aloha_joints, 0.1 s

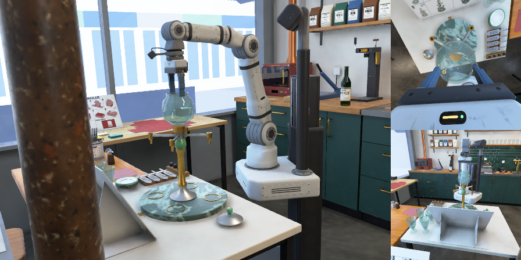R joints -32 8 78 0 94 11, 450 243 438, 0 0 -100, 35 -94 0, 80. Torso joints 399. Base. Camera 495 1560 557, -8 -98 -20, -99 9 -5
[-0.559, 0.140, 1.366, -0.001, 1.640, 0.200, 0.72, 0.399, 0.000, 0.000, 0.000]

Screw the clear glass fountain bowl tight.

[-0.561, 0.138, 1.368, -0.005, 1.636, 0.708, 0.68, 0.399, 0.000, 0.000, 0.000]
